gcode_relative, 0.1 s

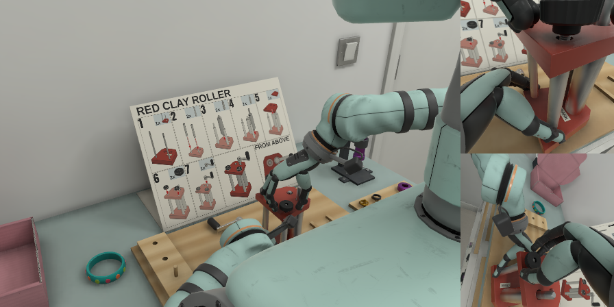R 396 -174 161, -1 -2 -100, 56 83 -2, 32, tips 13 17 104, 18 62 105, 4 62 106. L 435 -176 37, -1 -68 -74, -100 0 2, 76, tips 15 6 104, 19 -82 107, 5 -84 107. Base. Camera -91 240 614, 76 -45 -48, -51 -86 0

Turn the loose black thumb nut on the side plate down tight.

T1 G91 G1 X0.0 Y0.0 Z0.0 A0.0 B0.0 C10.9 S21.7
T1 M100 (thumb) 0.0 0.9 0.0
T1 M100 (index) 0.0 -0.9 0.0
T1 M100 (middle) 0.0 -1.1 0.0
T2 G91 G1 X0.0 Y0.0 Z0.0 A0.0 B0.0 C0.0 S61.3
